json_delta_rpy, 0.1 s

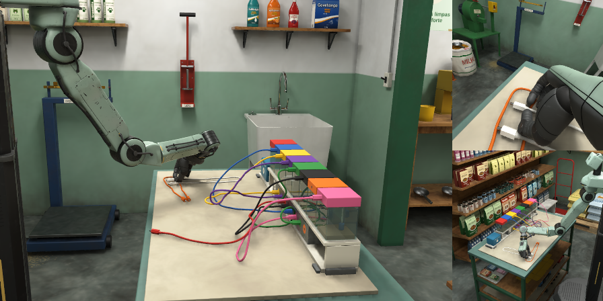R 515 300 15, -41 10 -91, 14 99 4, 5, tips 22 39 129, 24 74 131, 8 53 89, -14 48 80. Base. Camera 31 -1440 595, 37 90 -24, 93 -37 2

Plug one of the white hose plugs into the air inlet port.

{"arm": {"position": {"x": 0.0, "y": 0.1, "z": -0.5}}}
